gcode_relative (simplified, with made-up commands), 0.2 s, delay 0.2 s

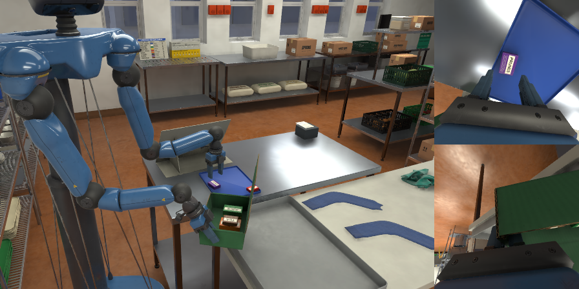R 588 34 88, 55 15 -82, -27 96 0, 13. L 377 466 86, 0 -1 -100, 42 91 0, 56. Base. Camera 1000 -836 927, -39 82 -42, 90 43 2

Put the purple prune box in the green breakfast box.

T1 G91 G1 X0.0 Y0.0 Z0.0 A0.0 B0.0 C0.0 S7.5
